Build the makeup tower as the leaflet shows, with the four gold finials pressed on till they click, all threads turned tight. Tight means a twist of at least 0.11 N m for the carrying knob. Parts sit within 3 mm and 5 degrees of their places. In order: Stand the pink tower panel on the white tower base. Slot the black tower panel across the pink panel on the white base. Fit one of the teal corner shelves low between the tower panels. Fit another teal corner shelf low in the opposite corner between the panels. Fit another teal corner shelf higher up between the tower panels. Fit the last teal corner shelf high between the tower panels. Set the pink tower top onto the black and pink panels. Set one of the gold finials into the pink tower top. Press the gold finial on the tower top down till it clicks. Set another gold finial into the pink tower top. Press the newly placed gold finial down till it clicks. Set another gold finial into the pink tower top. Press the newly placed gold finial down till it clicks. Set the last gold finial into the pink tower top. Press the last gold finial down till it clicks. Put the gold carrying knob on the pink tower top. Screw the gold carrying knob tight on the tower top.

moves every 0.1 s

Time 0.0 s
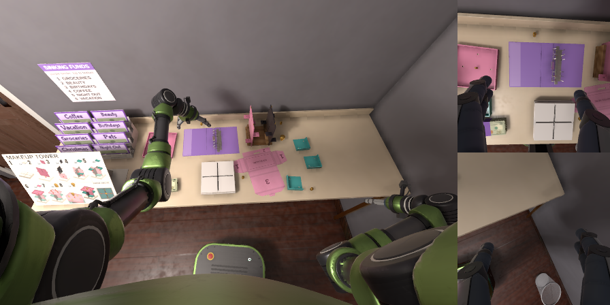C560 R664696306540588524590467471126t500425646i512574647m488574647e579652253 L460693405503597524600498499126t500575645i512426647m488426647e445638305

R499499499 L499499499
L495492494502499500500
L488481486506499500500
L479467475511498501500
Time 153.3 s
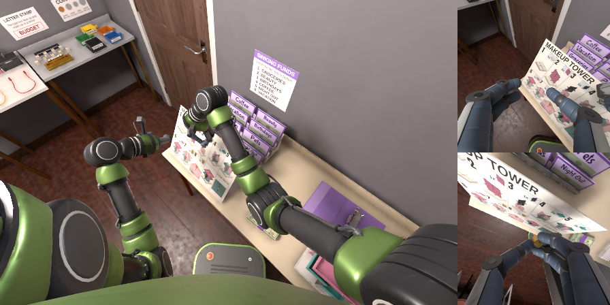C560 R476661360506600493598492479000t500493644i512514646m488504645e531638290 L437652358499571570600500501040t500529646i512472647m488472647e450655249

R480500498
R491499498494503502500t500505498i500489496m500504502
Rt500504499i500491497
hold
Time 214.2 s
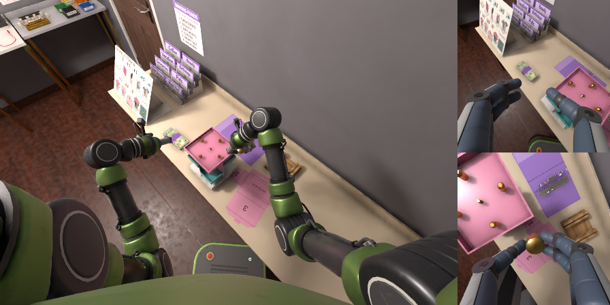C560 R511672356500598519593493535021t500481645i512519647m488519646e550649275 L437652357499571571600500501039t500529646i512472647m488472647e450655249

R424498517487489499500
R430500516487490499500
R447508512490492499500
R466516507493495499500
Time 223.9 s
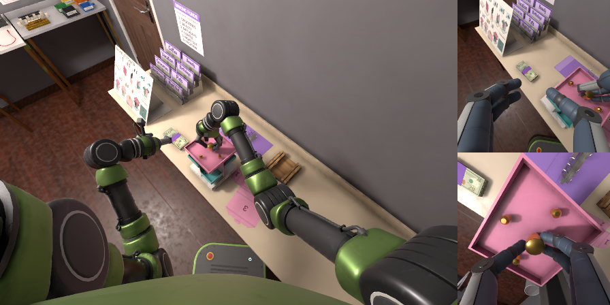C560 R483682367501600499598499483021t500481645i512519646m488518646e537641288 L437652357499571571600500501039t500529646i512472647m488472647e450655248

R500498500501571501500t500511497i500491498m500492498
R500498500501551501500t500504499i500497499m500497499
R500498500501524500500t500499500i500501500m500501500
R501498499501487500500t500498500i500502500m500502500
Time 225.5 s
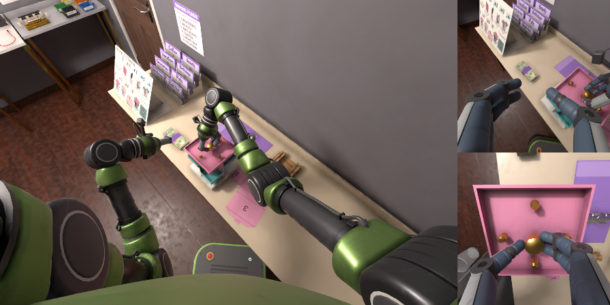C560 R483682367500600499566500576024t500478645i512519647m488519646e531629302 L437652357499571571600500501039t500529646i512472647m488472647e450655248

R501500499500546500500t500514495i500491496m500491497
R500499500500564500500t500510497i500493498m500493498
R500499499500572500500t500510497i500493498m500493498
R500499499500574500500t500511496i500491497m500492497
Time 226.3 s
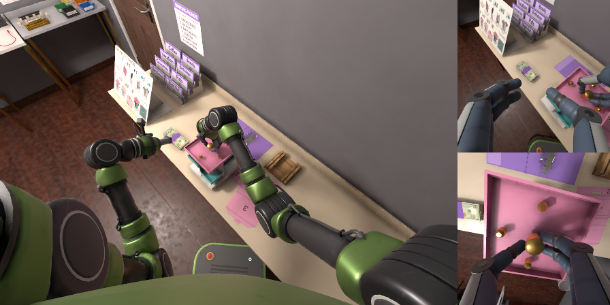C560 R483682368500600498583499444021t500480644i512518646m488518646e537643284 L437652357499571571600500501039t500529646i512472647m488472647e450655248

hold
hold
hold
hold
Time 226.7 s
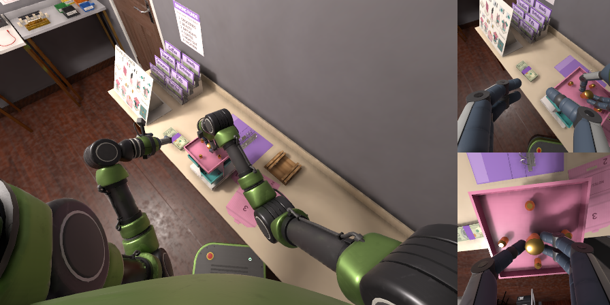C560 R483682368499600499567500426021t500480644i512518646m488518646e537644282 L437652357499571571600500501039t500529646i512472647m488472647e450655248

hold
R501498499501500499500t500506498i500495498m500495498
R501498498501496499500t500501500i500499500m500499500
R501498498501477499500t500499500i500501500m500502500
R501498498500454499500t500497500i500503500m500503500
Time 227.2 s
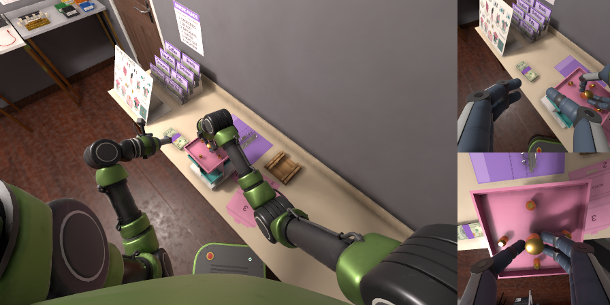C560 R483682368501600500572500430023t500479645i512519647m488519646e537644282 L437652357499571571600500501039t500529646i512472647m488472647e450655248

R501499498500436500500
R501499498500428501500
R501499498500426501500
R501498499500425501500
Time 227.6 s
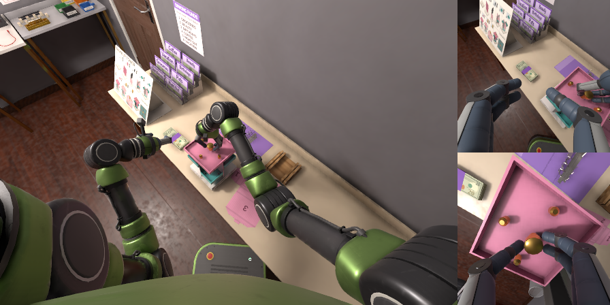C560 R483682367502600500600498499028t500476645i512522646m488522646e537640290 L437652357499571571600500501039t500529646i512472647m488472647e450655248

R501498499499425501500
R501498499499429501500t500503501i500497501m500497501
R500498498499449501500i500496501m500496501
R500499498t500499500i500495500m500496500
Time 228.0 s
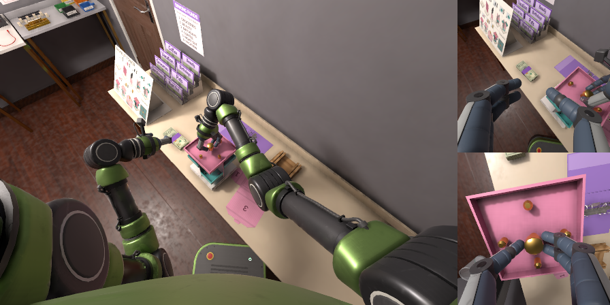C560 R483682367501600501571499570025t500478646i512520647m488520647e532631301 L437652357499571571600500501039t500529646i512472647m488472647e450655248

Ri500494500m500494500
R501500498500502500500t500505499i500496499m500497499
R501500499500524500500t500511497i500493497m500493497
R500500499500546500500t500517495i500489495m500490496
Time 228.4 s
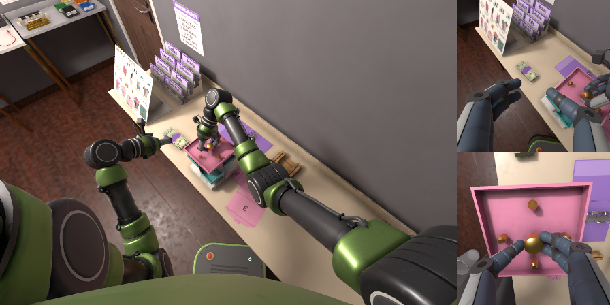C560 R483682367500600501570499572022t500478645i512518647m488517647e532630301 L437652357499571571600500501039t500529646i512472647m488472647e450655248

R501500499500564500500i500488495m500489496
R501499499500571501500m500489496
R501499499501574501500
R500499500501575501500
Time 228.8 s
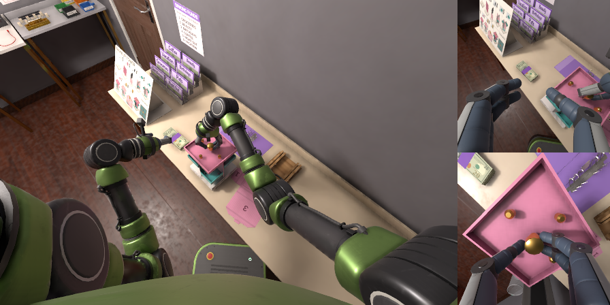C560 R483682367501600500600499504021t500480645i512518647m488517646e536639291 L437652357499571571600500501039t500529646i512472647m488472647e450655248

R500499500501575501500
R500499500501571501500t500511496i500491497m500492497
R500498500502550501500t500504499i500497499m500497499
R499498499502523501500t500499500i500501500m500501500
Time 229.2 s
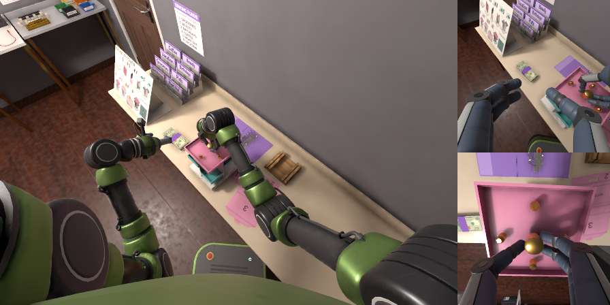C560 R483682368501600500573499432021t500479645i512518647m488517646e537644282 L437652357499571571600500501039t500529646i512472647m488472647e450655249

R500498499501486500500t500498500i500502500m500502500
R501499498500457500500t500497500i500503500m500503500
R501499498499437500500t500497500i500503500m500503500
R501499498499428500500
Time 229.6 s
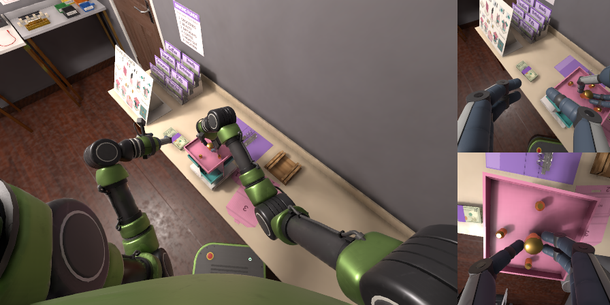C560 R483682368501600500591499458028t500476645i512521647m488520646e537643285 L437652357499571571600500501039t500529646i512472647m488472647e450655249

R500498498500426501500
R500498499500425501500t500501500i500502500m500502500
R500498499499425501500t500501500m500502500
R501498499499429501500t500504500i500495500m500496500
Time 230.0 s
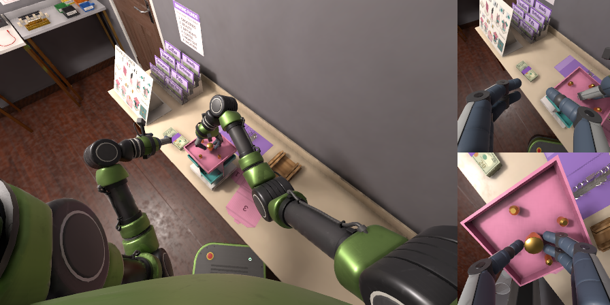C560 R483682367502600501592498540030t500476645i512523647m488523647e534635296 L437652357499571571600500501039t500529646i512472647m488472647e450655248

R501498498499449501500t500504500
Rt500504500i500494500m500495500
R501500498t500499500i500497500m500495500
R501500498500502500500t500502500i500497499m500498500
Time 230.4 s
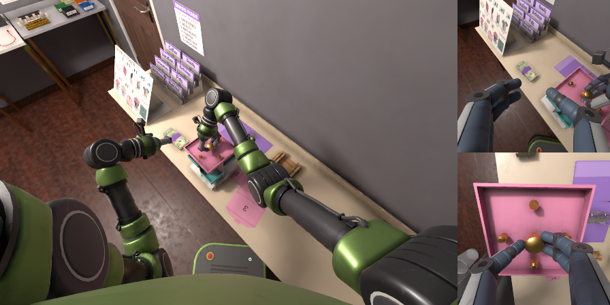C560 R483682367500600500565499576024t500478646i512520647m488518647e531630301 L437652357499571571600500501039t500529646i512472647m488472647e450655248

R501500499500523500500t500508497i500493497m500495498
R500500499500546500500t500515495i500489496m500492497
R500500500500564500500t500516494i500488496m500490496
R500499499500572501500
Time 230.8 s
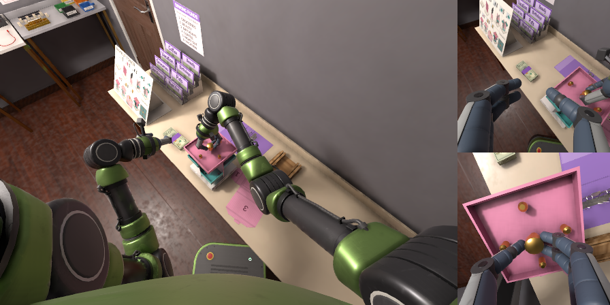C560 R483682367501600500590499544021t500480645i512518647m488517646e534634297 L437652357499571571600500501039t500529646i512472647m488472647e450655248

R501499499501574501500i500488496m500490496
R500499499501575501500t500514495
R500499500501575501500
R500499500501571501500
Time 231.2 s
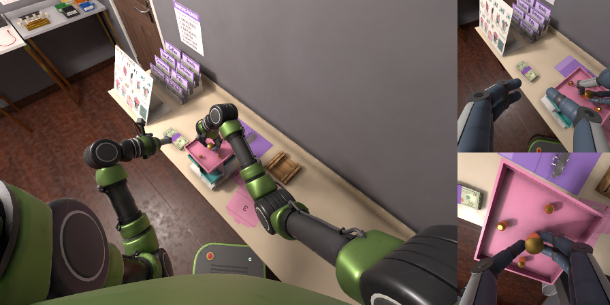C560 R483682368502600499592498462021t500480645i512518647m488517646e537642286 L437652357499571571600500501039t500529646i512472647m488472647e450655248

R500498500502551501500
hold
hold
hold
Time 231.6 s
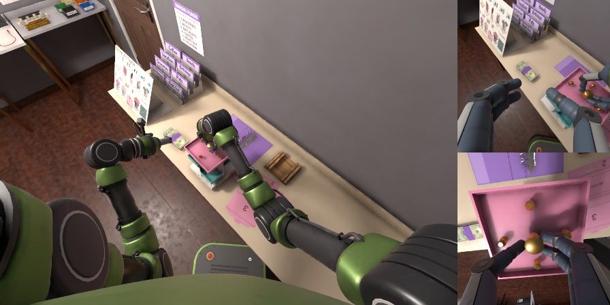C560 R483682368501600500567500426021t500480645i512518647m488517646e537644281 L437652357499571571600500501039t500529646i512472647m488472647e450655249

hold
hold
R501498499500500501500t500507498i500494498m500495498
R501498499500496501500t500501500i500499500m500500501
R501498498499476501500t500498500i500501500m500501500
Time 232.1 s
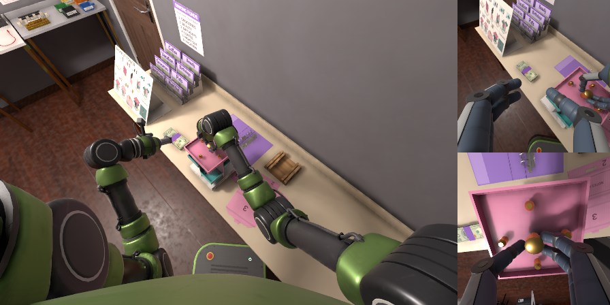C560 R482682368500600500567500426022t500479645i512519647m488518646e537644281 L437652357499571571600500501039t500529646i512472647m488472647e450655248

R502499498500453500500t500497500i500503500m500503500
R501499498500436501500t500497500i500503500
R501499499500428501500m500503500
R500499499500426501500
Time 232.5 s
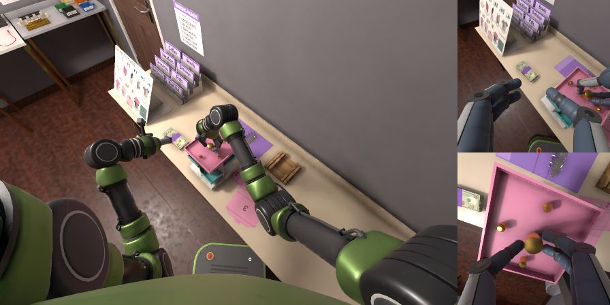C560 R483682367501600500597499478028t500476645i512522647m488520646e537641287 L437652357499571571600500501039t500529646i512472647m488472647e450655249

R501498499500425501500i500502500m500503500
R501498498500425501500
R501498498500429501500t500504500i500495499m500496500
R500499498499449501500
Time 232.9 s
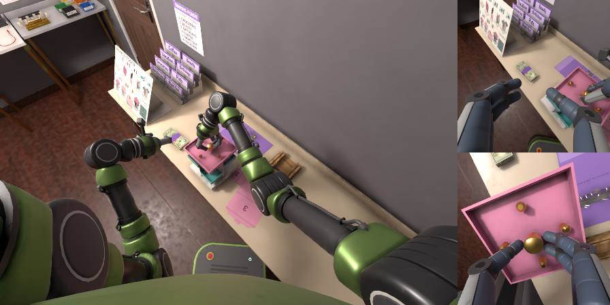C560 R483682367501600501581499558029t500476645i512523647m488522646e533633298 L437652357499571571600500501039t500529646i512472647m488472647e450655248

Rt500504500i500494500
Rt500499500i500501500m500495500
R501499498500502501500t500503499i500498499m500498499
R501500499500523500500t500509497i500493498m500494498
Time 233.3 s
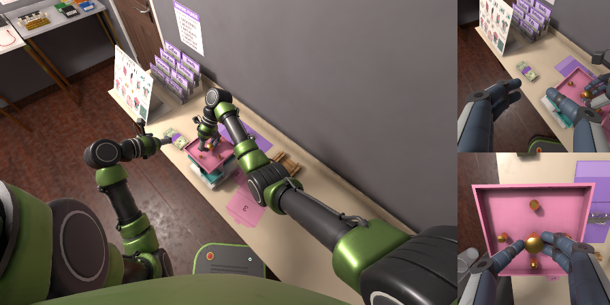C560 R483682367500600500565500576024t500478645i512520647m488518647e531629302 L437652357499571571600500501039t500529646i512472647m488472647e450655248

R501500499500546500500t500512496i500492497
R501499500500564500500t500510497m500494498
R501499499500572500500t500510497i500492498m500493498
R500499499500574501500t500511496i500491497m500491497
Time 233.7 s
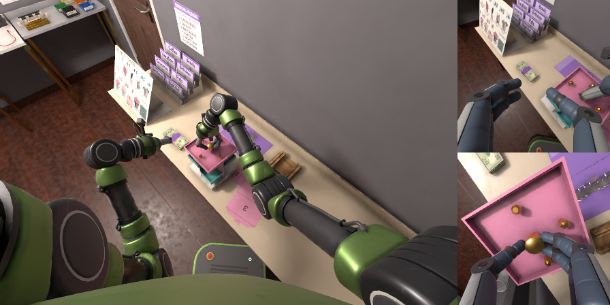C560 R483682367501600500597499525021t500480645i512519646m488518646e536637294 L437652357499571571600500501039t500529646i512472647m488472647e450655248

R500499499500575501500t500512496i500489497m500490497
R500499500501575501500t500514495i500488496m500490496
R500499500501571501500t500510496i500491497m500492497
R500498500502551501500t500503499i500497499m500498499
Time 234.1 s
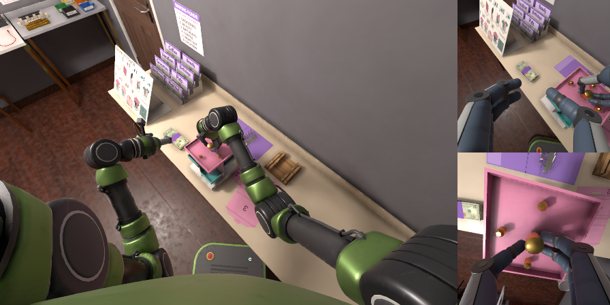C560 R483682368500600499583499444021t500480645i512519646m488517646e537643284 L437652357499571571600500501039t500529646i512472647m488472647e450655248

R500498500502524501500t500499500i500501500m500501500
R500498499501486500500t500498500i500503500m500503500
R501499498500456499500t500497500i500503500m500503500
R501499498500436500500
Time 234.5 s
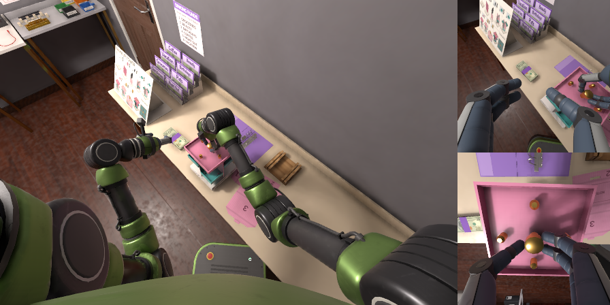C560 R483682368500600500581500441026t500477645i512521646m488520646e537644283 L437652357499571571600500501039t500529646i512472647m488472647e450655249

R501499499500428501500
R500498498500426501500i500501500
R500498499501425501500m500503500
R500498498500425501500i500501500
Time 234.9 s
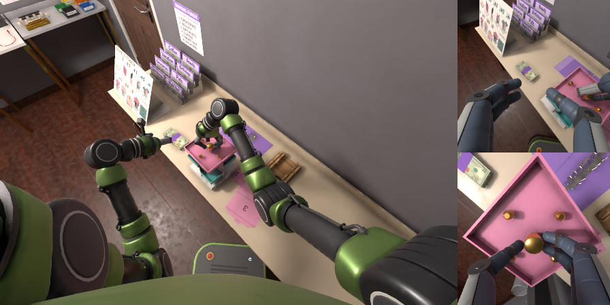C560 R483682367501600500598499520029t500476645i512523646m488521646e536638293 L437652357499571571600500501039t500529646i512472647m488472647e450655248

R501498498500429502500t500503500i500496500m500496500
R501498498499449502500m500496500
R501499498t500503500i500496500m500496500
Rt500503501i500501500m500495500
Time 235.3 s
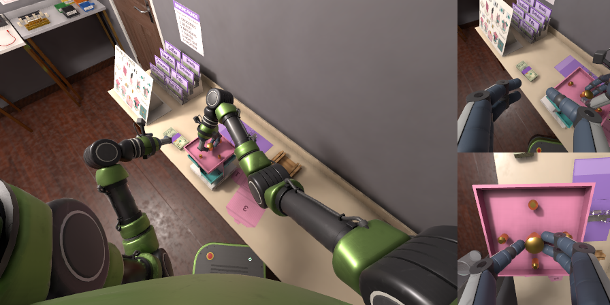C560 R483682367499600500566501575025t500478645i512520647m488519646e532630301 L437652357499571571600500501039t500529646i512472647m488472647e450655248

R501499499500502500500t500499500i500499500m500499500
R500500499500523499500t500505499i500495499m500496499
R500500500500546499500t500509496i500490497m500493497
R500500500500564500500i500492497
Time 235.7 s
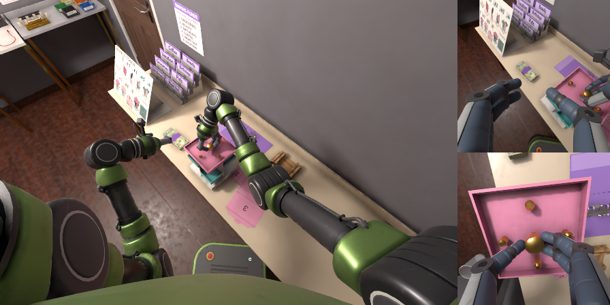C560 R483682367500600500579500561022t500479645i512519646m488518646e533632299 L437652357499571571600500501039t500529646i512472647m488472647e450655248

R501499499500572501500t500510497i500492498m500492498
R501499499500574501500t500510497i500491498m500492498
R500499499500575501500t500511497
R500499499500575501500t500513496i500489497m500491497
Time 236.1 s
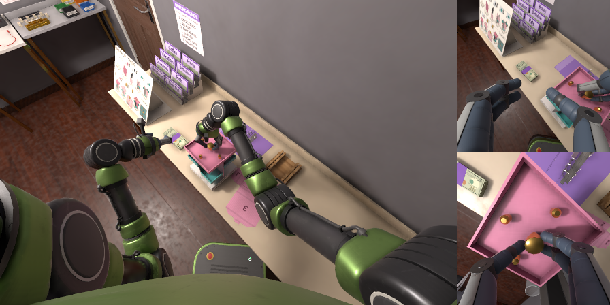C560 R483682368501600499598499482021t500480645i512519646m488517646e537641288 L437652357499571571600500501039t500529646i512472647m488472647e450655248

R500499500501571501500t500514495i500489496m500490496
R500499500501551501500
hold
hold
